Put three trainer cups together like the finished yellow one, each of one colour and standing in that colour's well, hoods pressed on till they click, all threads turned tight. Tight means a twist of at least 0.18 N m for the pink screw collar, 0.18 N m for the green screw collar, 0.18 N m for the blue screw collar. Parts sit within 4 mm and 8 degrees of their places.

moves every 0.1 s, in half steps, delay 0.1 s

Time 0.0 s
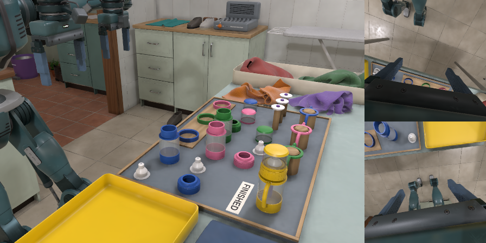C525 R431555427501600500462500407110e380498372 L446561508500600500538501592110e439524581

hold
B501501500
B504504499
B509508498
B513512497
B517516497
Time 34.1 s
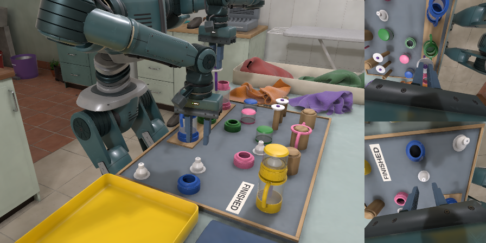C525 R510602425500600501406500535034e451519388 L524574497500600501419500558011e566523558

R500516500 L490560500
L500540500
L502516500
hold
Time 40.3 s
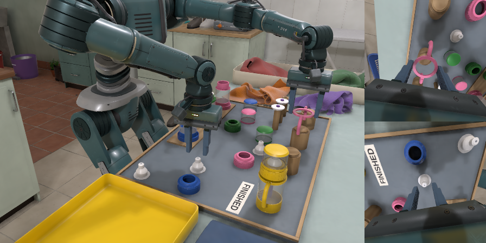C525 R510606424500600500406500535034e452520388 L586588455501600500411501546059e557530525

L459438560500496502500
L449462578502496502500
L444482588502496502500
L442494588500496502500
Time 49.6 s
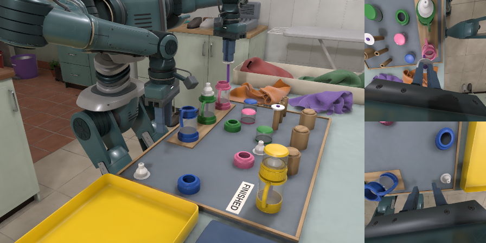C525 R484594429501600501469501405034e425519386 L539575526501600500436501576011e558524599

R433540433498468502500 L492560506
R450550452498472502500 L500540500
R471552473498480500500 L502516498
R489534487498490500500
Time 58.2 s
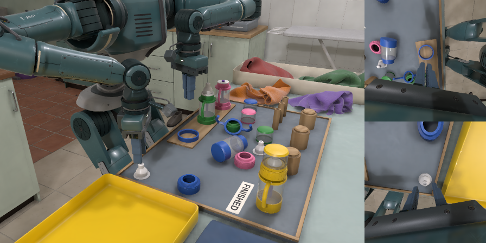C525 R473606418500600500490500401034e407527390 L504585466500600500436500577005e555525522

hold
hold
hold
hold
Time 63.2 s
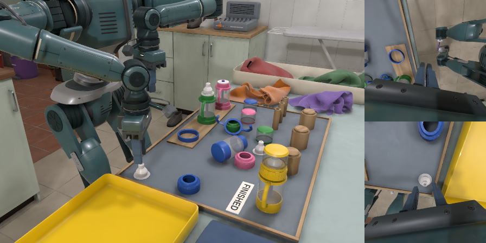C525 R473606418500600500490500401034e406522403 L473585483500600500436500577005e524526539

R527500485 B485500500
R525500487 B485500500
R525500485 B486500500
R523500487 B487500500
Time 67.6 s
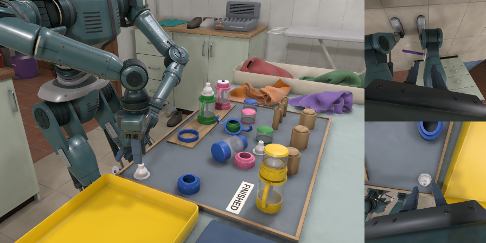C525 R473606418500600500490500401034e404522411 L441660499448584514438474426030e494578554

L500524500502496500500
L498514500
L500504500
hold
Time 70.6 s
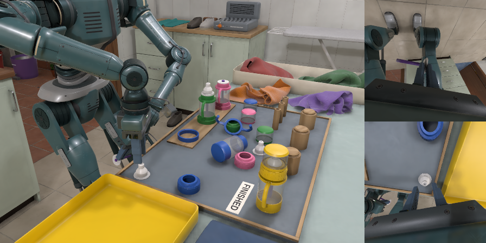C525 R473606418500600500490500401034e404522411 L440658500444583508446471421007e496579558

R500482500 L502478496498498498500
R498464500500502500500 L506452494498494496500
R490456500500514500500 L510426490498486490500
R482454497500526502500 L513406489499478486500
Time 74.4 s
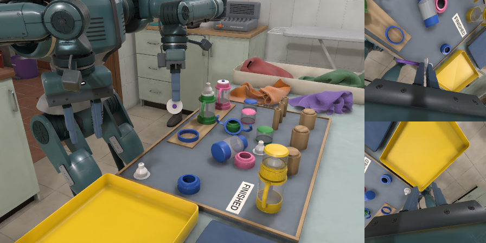C525 R455571378500600500411500455034e379521378 L495577439501597476504476403007e527526521

B517483500
B510490500
hold
hold
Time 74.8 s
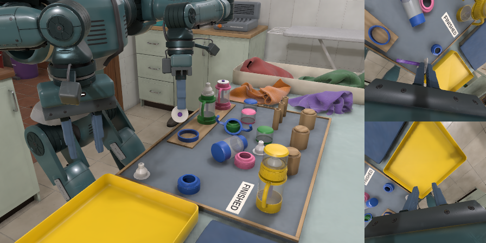C525 R458571367500600500411500455034e382521367 L498577428501597476504476403007e530526510

L500502502 B500500500
L500520498
L500544494
L502570492
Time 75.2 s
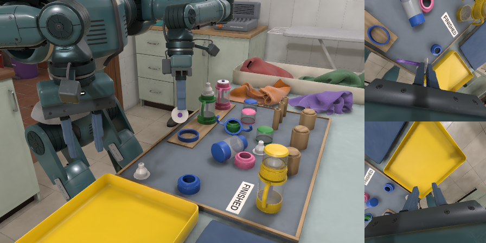C525 R458570367500600500411500455034e382521367 L498580428501597476504476403007e530528510

L502590492
L502600490
L500594490
L500576494
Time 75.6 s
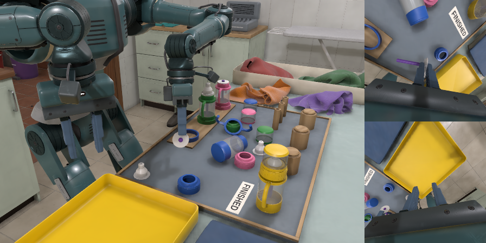C525 R458570367500600500411500455034e382521367 L499599426501597476504476403007e529539508

L500554496
L500532496
L500520498
hold
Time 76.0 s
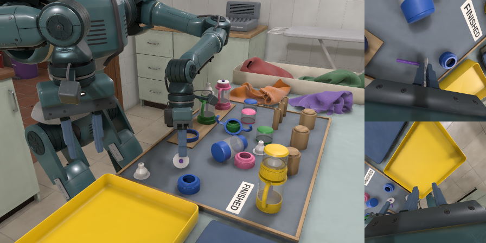C525 R458570367500600500411500455034e382521367 L499610425501597475504475403007e527544507

L502502500500500500521
hold
hold
hold
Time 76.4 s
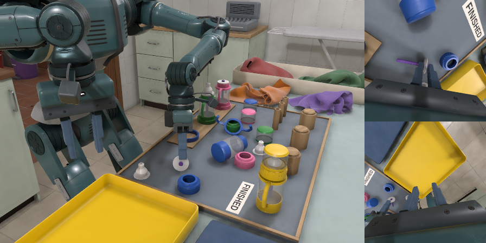C525 R458570367500600500411500455034e382521367 L499611425501597475504475403022e527544507

hold
hold
L500498500
L500486504
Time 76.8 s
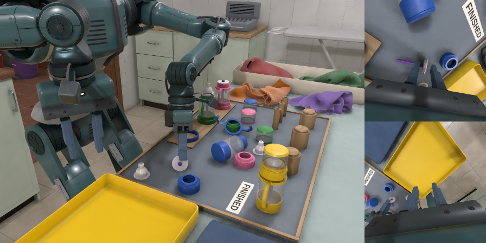C525 R458570367500600500411500455034e382521367 L499611425501597475504475403028e527544507

L500470508
L499452512
L497440514
L499434516e511460513
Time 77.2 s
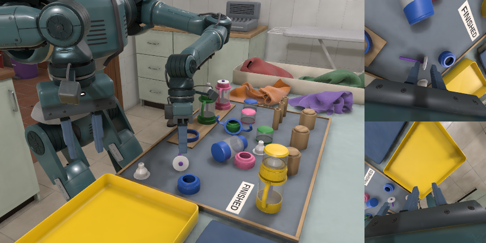C525 R458570367500600500411500455034e382521367 L499605426501597475504475403028e529541509

L499440516e510458510
L500462510e506478508
Le502492502
hold
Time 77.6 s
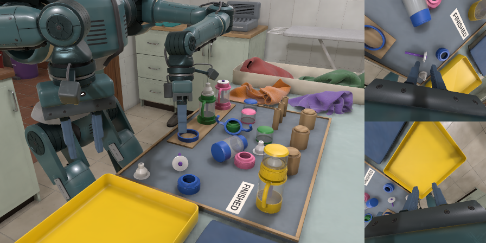C525 R458570367500600500411500455034e382521367 L499592429501597475504475403028e531534511

hold
Re500486500 L506510504500494504532
L516520507497488512500
L540520504497484520500
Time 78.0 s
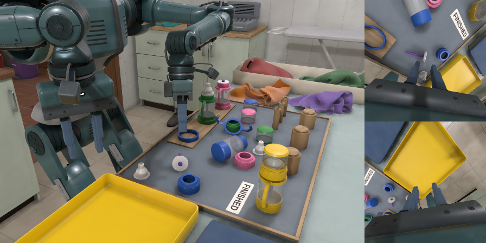C525 R458570367500600500411500455034e382519367 L500594430499597475508476403037e531534513

L562512499497480524500
L580498492495478528500
L590492492493478530500
L594494500495480530500
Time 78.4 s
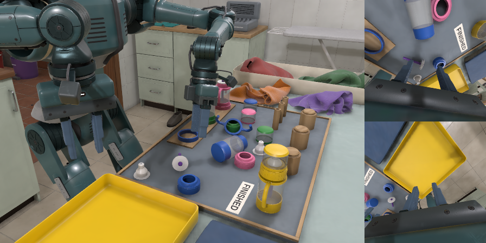C525 R458570367500600500411500455034e382519367 L514595429485594471527476407060e533540521

L590500510497482530500
L581508524497482532500
L575516535499484532500
L564524545499486532500
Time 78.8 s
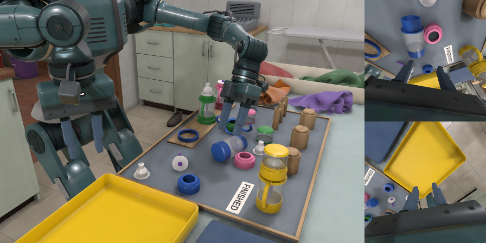C525 R458570367500600500411500455034e382519367 L533596433467588465545482413060e533545526

L556530554499486532500
L547532562499486532500
L539532564499486532500
L530528555501488526500
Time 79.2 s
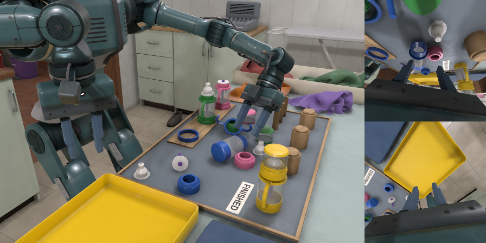C525 R458570367500600500411500455034e382519367 L545602445451577459557493418060e532551532

L518520541501492518500
L507510520
L502504506500500502500
hold
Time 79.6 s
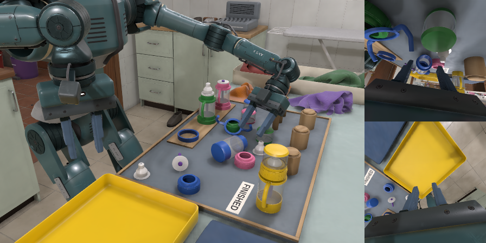C525 R458570367500600500411500455034e382519367 L548606452444571457562500421060e532553534

hold
hold
L487516487
L475532477
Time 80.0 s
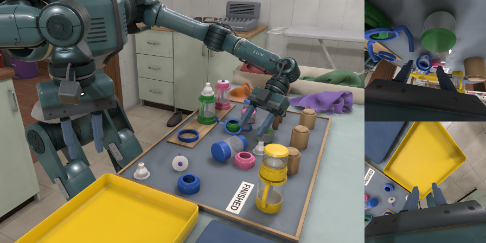C525 R458570367500600500411500455034e382519367 L548607451444571457561500421060e532554533

L471538475
L475532481
L483522487
L492512494
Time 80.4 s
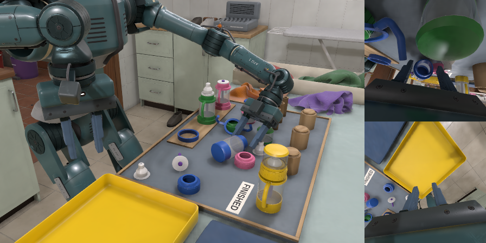C525 R458570367500600500411500455034e382519367 L542614447444571457561500421060e530557530

hold
hold
L500500500500500500475
hold
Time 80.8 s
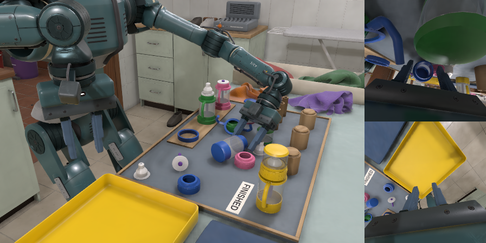C525 R458570367500600500411500455034e382519367 L542615447444571457561500421058e530558530

hold
hold
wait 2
L500498500
L500494500
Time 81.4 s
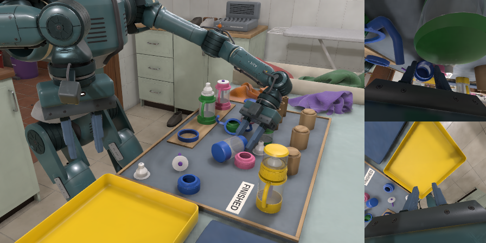C525 R458570367500600500411500455034e382519367 L542615447444571457561500421043e530558530

L500486500502500498500
L502478502509498488500
L504472504517498477500
L506466504521500473500
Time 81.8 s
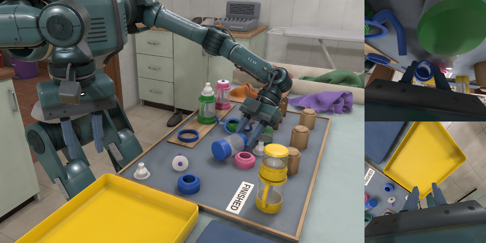C525 R458570367500600500411500455034e382519367 L542611447449576460562500422043e532553533

L506468504519500475500
L504480502513500485500
hold
hold
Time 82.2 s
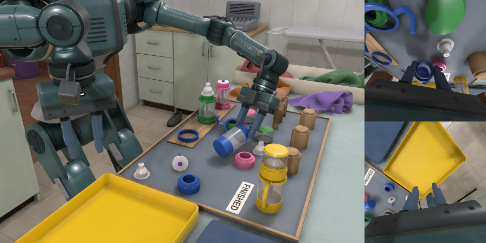C525 R458570367500600500411500455034e382519367 L543606448462587470562500422043e534547533

hold
L500500500
hold
L500498500498502498500
L500496500496506496500
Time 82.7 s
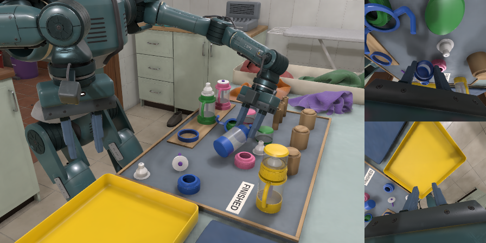C525 R458570367500600500411500455034e382519367 L543606448462587470562499421043e534547533

L498494500494512492500
L496490502493520486500
L496488502489526479500
L496488502487528479500
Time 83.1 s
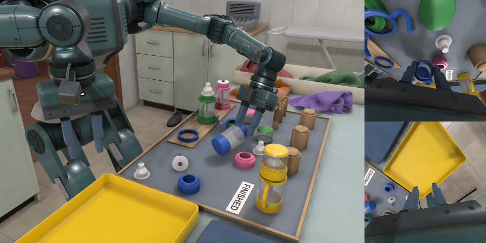C525 R458570367500600500411500455034e382519367 L543604448466589470552491415043e534547534

L492488502489528479500
L492486502489528479500
L492486502487530479500
L492486502487530479500
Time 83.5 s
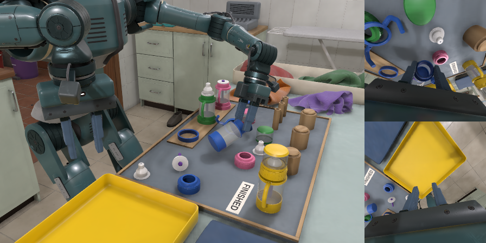C525 R458570367500600500411500455034e382519367 L541601448474591468526474407043e535544539

L492486502489528479500
L488488503489530479500
L488488503489530481500
L488486503489528481500
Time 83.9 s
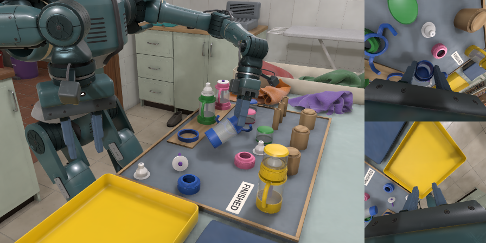C525 R458570367500600500411500455034e382519367 L538598449481592465500464407043e535543543

L486486503487530481500
L486488505487530481500
L484488505489530481500
L484488505489528481500
